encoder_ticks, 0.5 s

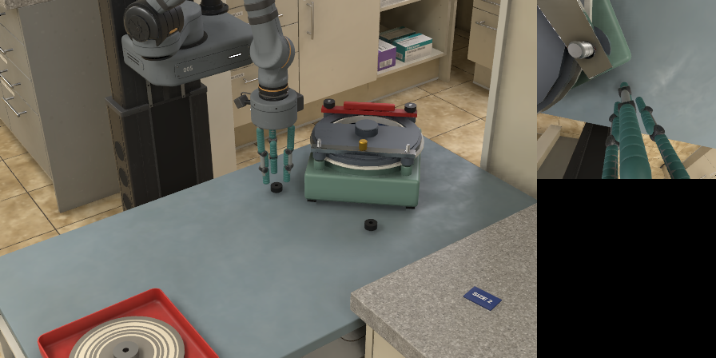R joints 42 -69 40 126 -4 17 -42, 445 30 48, -1 0 -100, 90 -43 0, 37. Torso joints 804. Base. Camera 1741 -799 993, -72 45 -53, 55 84 -3
2529,1263,2500,3479,1997,2244,1571,37,804,0,0,2048

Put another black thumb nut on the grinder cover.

2533,1256,2563,3468,2012,2184,1591,37,804,0,0,2048
